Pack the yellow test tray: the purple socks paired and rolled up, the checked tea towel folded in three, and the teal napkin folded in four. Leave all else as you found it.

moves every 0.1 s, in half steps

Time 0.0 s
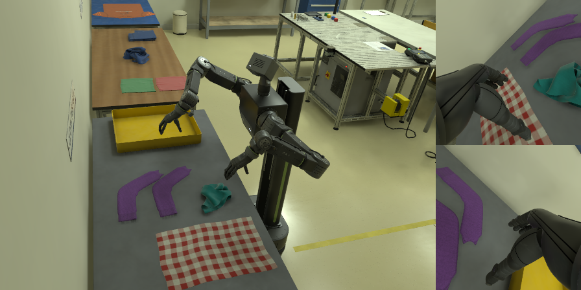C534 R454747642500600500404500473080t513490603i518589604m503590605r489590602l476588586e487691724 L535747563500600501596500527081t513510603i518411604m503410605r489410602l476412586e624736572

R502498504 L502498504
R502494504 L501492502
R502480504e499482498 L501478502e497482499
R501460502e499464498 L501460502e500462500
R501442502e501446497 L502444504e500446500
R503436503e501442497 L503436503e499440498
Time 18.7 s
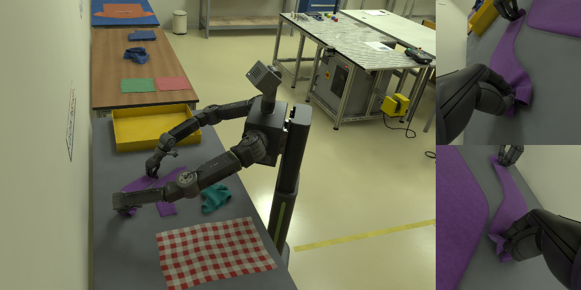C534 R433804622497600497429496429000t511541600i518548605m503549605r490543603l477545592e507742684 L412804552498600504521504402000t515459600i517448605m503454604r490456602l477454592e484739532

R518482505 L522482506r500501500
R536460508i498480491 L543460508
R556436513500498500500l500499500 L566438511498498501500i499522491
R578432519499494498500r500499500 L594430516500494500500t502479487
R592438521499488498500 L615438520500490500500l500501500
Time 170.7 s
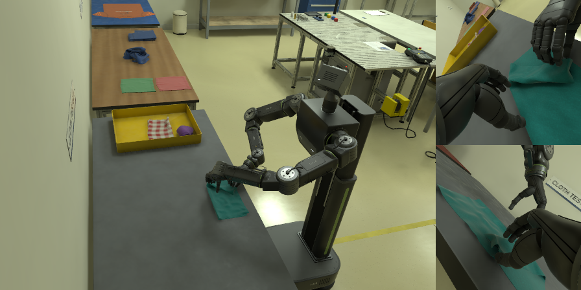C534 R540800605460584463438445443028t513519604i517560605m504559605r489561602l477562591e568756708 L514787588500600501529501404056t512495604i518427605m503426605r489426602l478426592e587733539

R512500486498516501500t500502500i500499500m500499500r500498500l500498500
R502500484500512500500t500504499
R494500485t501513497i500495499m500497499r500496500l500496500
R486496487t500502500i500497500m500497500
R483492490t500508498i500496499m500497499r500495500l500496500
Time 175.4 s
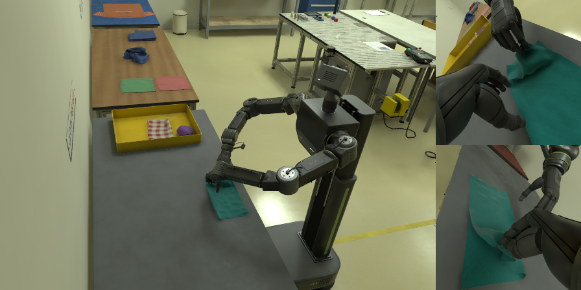C534 R526793622496599484478483404000t511543601i517544605m503547606r489540602l477541592e565743717 L514788588500600501529501404056t512495604i518427605m503426605r489426602l478426592e587733538

R508518538486460504500i499481491
R506510524490474502500
hold
Rt507524485i499481490r500499500
hold
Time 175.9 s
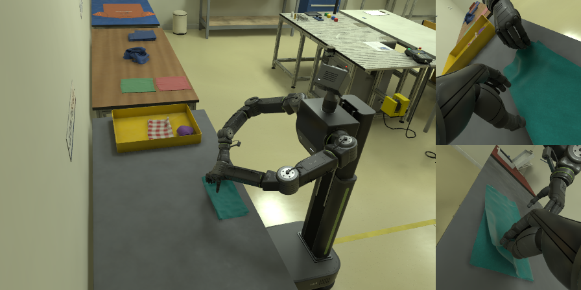C534 R527795627499597477496477403000t510543601i517544605m503547606r489540603l477541592e568744719 L514787588500600501529501404056t512495604i518427605m503426605r489426602l478426592e587733539

hold
Rt507524484
R505502502500498500500
R509508507496496500500
R516518513491492499500
R521528519487490499500
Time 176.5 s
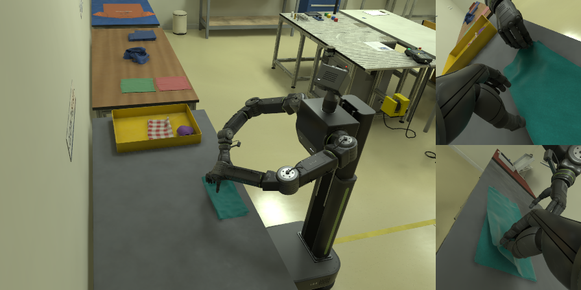C534 R528797628500597474499474403000t510543601i517544605m503547606r489539602l477541592e569745720 L514787588500600501529501404056t512495604i518427605m503426605r489426602l478426592e587733539

R521530519489490500500t506521487i499483491m501489494r500501500
R518526516491492499500t504509496i499491496m501494497r500505500l499504500
R513518510t503492502i500502499m500501498r500509500l499507500
R509510507t502485503i500507500m500504499r500510500l500509500
R504502505t503484504m500502499
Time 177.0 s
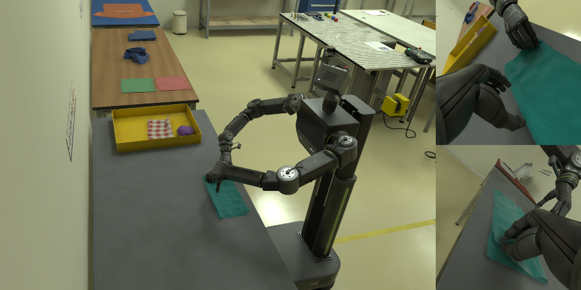C534 R531801630501595469503469405003t512534603i517549605m503550605r489548602l476549592e572748721 L514787588500600501529501404056t512495604i518427605m503426605r489426602l478426592e587733539

Rt503483503i500509500m500505500r500507500l500507500
R502498504t501492501i500505500r500505500l500507500
Rt499495500i500505500m500505500r500506500l500507500
R503498503m500504500r500505500l500505500
R503498503t499497499i500504500m500505500r500505500l500505500
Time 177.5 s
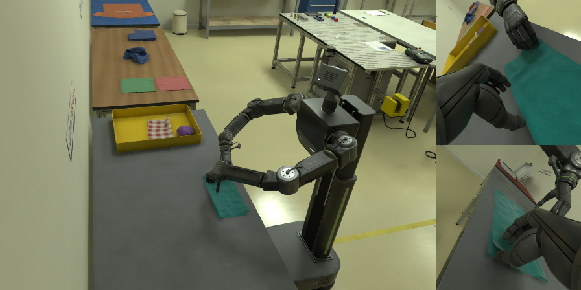C534 R531801631501595469503469405022t513522605i517557605m503556605r489557602l476558592e573748722 L514787588500600501529501404056t512495604i518427605m503426605r489426602l478426592e587733539

Rt500496500i500504500m500505500r500504500l500505500
R502498504t500495500i500505500m500505500r500504500l500505500
R502496504t500496500i500504500m500504500r500504500l500504500
R501494508
R503486516503500501500t500496500i500503500m500503500r500504500l500504500
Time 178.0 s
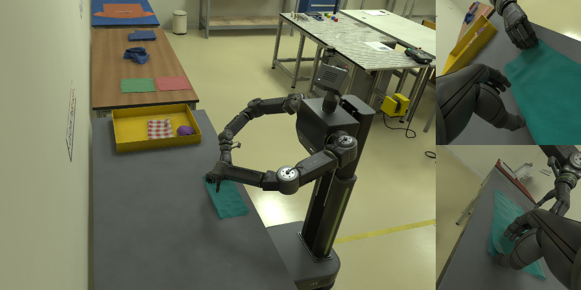C534 R531801632501595469503469405033t512517604i517562605m503563605r489563602l476564592e573748723 L514788588500600501529501404056t512495604i518427605m503426605r489426602l478426592e587733539

R503474527504498500500
R501456528512492502500t500495500i500505500m500505500r500505500l500505500
R501438517522482501500t500493500i500507500m500507500r500506500l501504500
R498430505529478503500
R498434496532476504500l500502500
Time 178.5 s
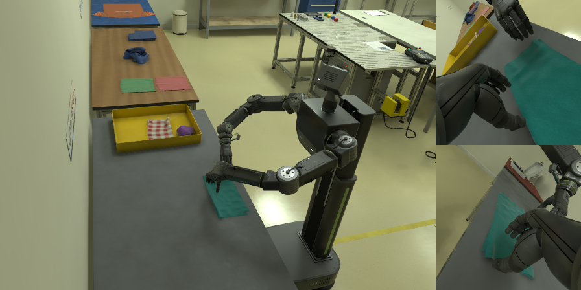C534 R531791636502598481511481403049t512509604i517570605m503570605r489570602l477571592e571742724 L514787588500600501529501404056t512495604i518427605m503426605r489426602l478426592e587733539

R499448494528482503500l500502500
R500468496
hold
hold
hold
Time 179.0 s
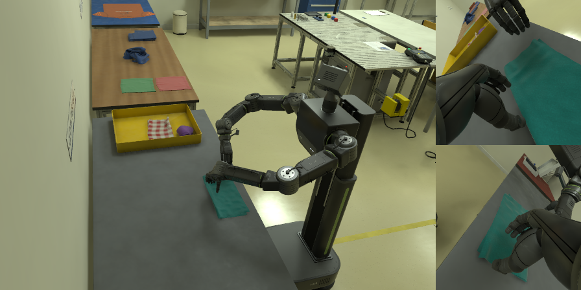C534 R530786636502600491518490402050t512508604i517571605m503571605r489570602l477573592e567739722 L514787588500600501529501404056t512495604i518427605m503426605r489426602l478426592e587733539

hold
R507500482500498500500t500499500i500501500m500501500r500502500l500501500
R512500462503494501500t500498500i500503500m500502500r500503500l500503500e479502472
R518502431505492502500i500502500
R524504405510490502500t500498500i500502500m500502500r501502500l501500500
R530508383510488502500l500501500 L504502500
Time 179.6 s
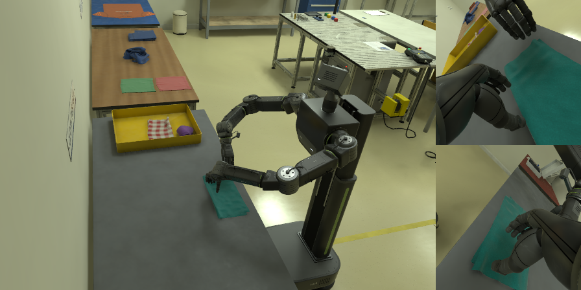C534 R532787628502600493521493403054t512506604i518573605m503573605r489573602l477575592e563740715 L514787588500600501529501404056t512495604i518427605m503426605r489426602l478426592e587733539

R534512372510488502500r500501500l500501500 L504508505
R537520373508490503500 L507518512500502500500
R534526381 L508526518
R530526402503496503500e479518415 L509528522
R521522428e486512436 L508524518498502501500
